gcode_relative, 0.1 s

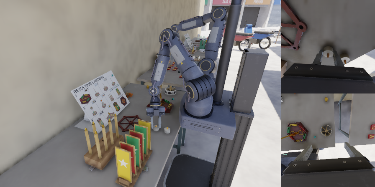R 341 -352 1147, 0 0 -100, 0 -100 0, 110. L 283 216 844, -16 30 -94, -88 -48 0, 34. Base. Camera 8 988 1460, 40 -81 -43, -90 -43 -2

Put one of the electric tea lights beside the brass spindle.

T2 G91 G1 X1.0 Y-4.3 Z10.3 A0.1 B0.0 C0.2 S24.4
